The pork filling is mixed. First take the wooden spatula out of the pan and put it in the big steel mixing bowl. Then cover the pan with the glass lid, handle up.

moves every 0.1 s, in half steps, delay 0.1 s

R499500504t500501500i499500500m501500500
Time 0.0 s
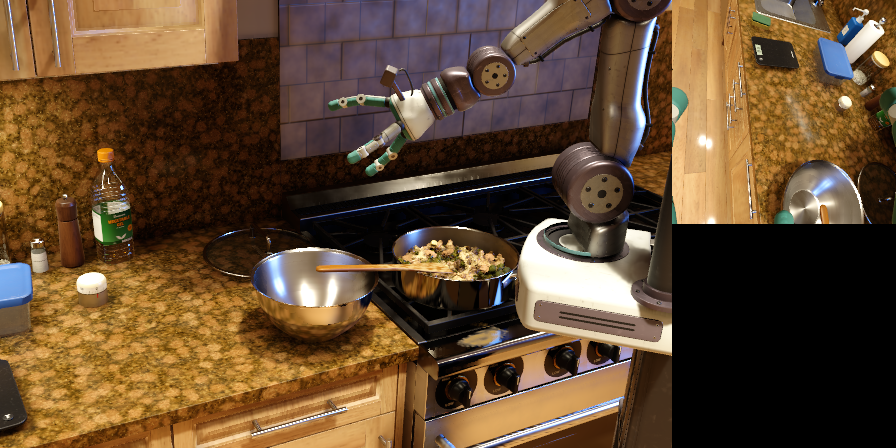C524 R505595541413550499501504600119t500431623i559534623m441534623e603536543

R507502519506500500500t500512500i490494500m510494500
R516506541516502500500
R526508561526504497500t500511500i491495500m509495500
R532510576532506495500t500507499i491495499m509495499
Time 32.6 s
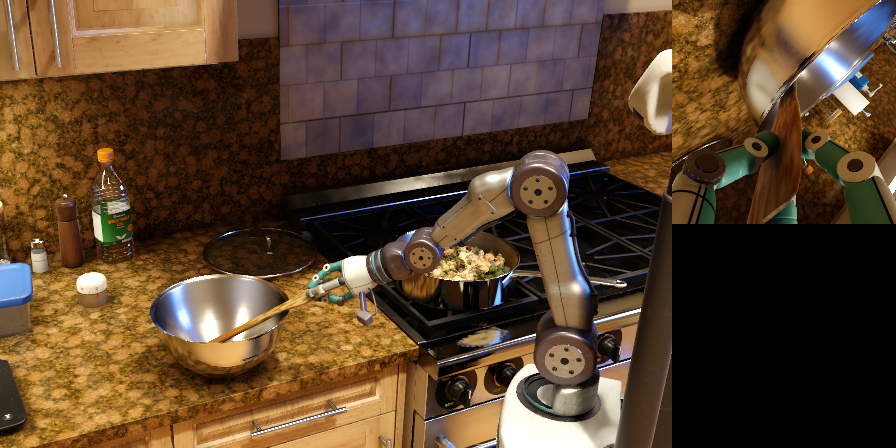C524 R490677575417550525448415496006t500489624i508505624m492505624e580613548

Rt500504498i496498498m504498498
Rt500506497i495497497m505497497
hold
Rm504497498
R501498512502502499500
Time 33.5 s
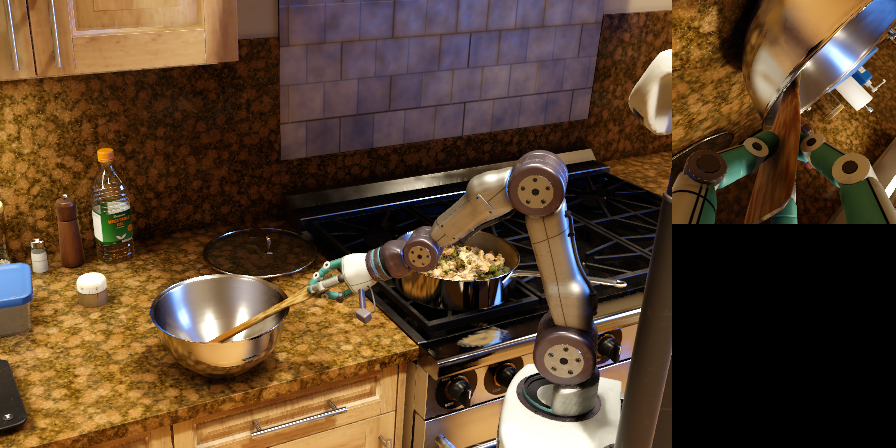C524 R490677580417548528448415494003t500489624i506503624m494504623e580613549

R498500551511506503500
R497500549513504503500
R496502545513504501500
R497500534509504502500
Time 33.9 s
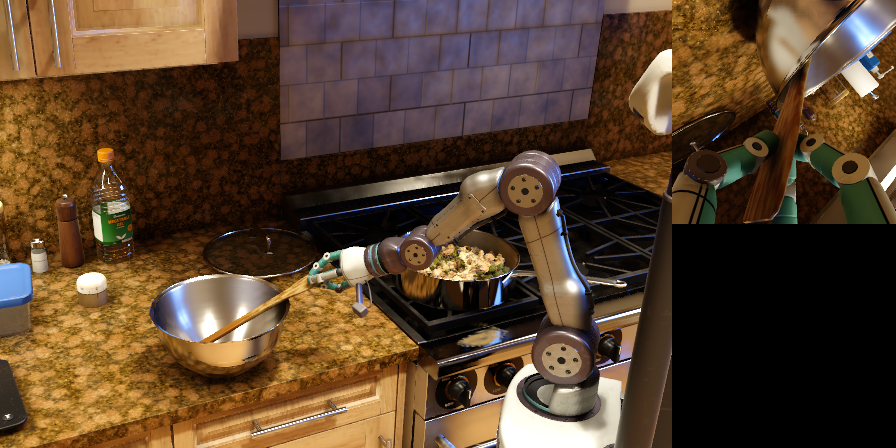C524 R489677589418544535449415488002t500489624i506503623m494503623e577614552

R499500519
hold
R503500503500500500500
hold
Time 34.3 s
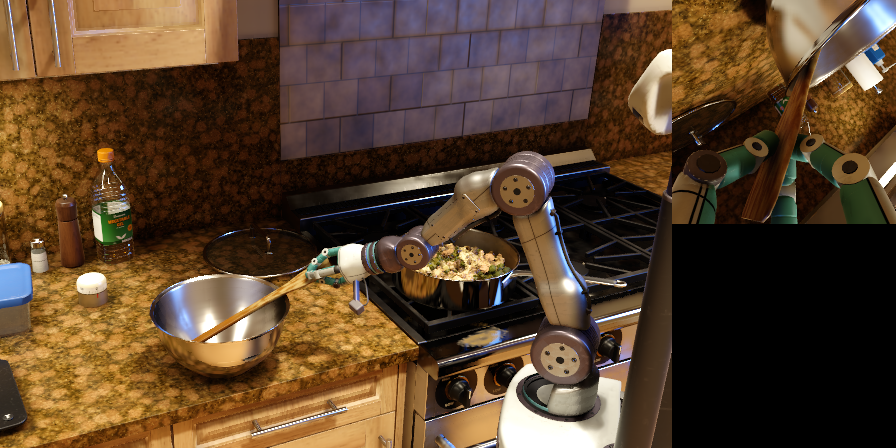C524 R489677593418542538450415486002t500489624i506503623m494503623e575615554

Rt500512494i490494493m511493493
Rt500519488i481488484m520488483
Rt500526482i474484475m527484474
Ri473485474
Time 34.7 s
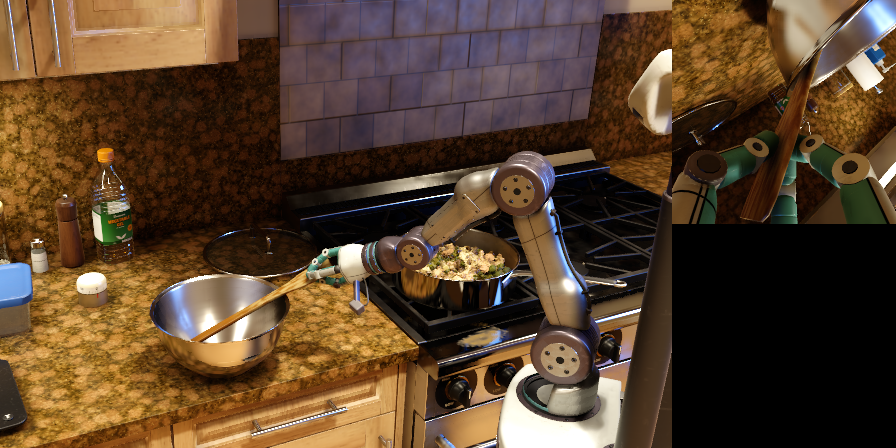C524 R489677593418542538450415486001t500490624i505503622m495503622e575615554

R501494502496502501500i474485475
R501486504491506505500
R500478506484510509500
R500470506479512512500t500525483
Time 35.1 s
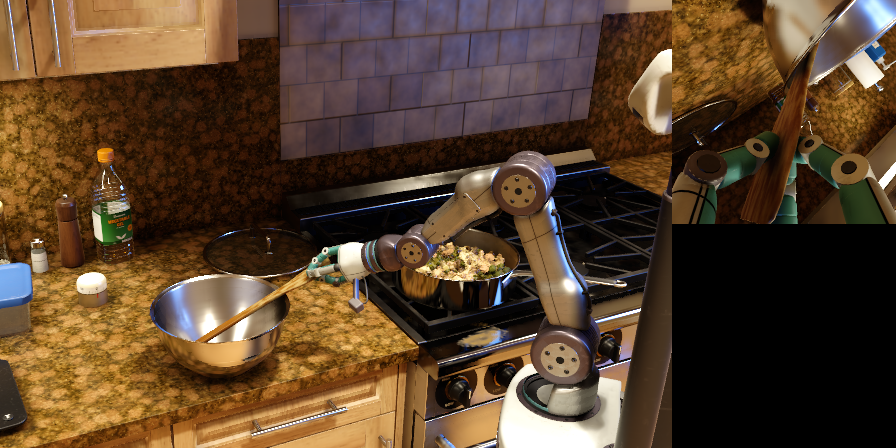C524 R489676593418542538451414489000t500490623i504502622m496502622e576615553

R500464506475514513500
R500460506471516514500
R501462510469518517500
R504468515469520517500
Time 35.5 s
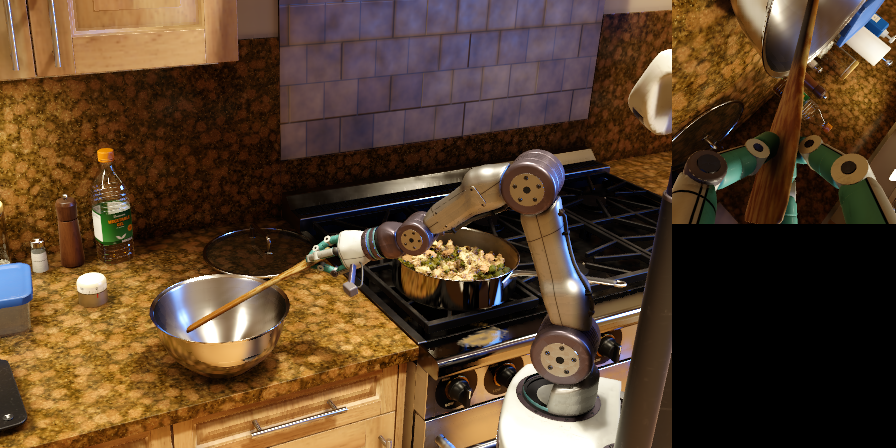C524 R488669594418542539458410509000t500490623i504502622m496502622e579614552

R510478522469520517500
R516486527471522516500
R519490530471522516500
R519494532471524516500
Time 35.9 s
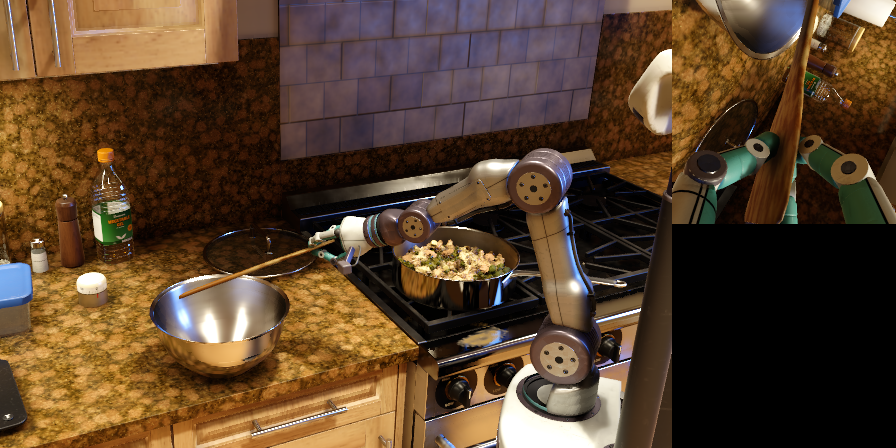C524 R490664598419541542473410534000t500490623i504502622m496502622e581613552

R523496539473524514500
R530498548475526513500
R541502563478530510500
R554508580483532505500
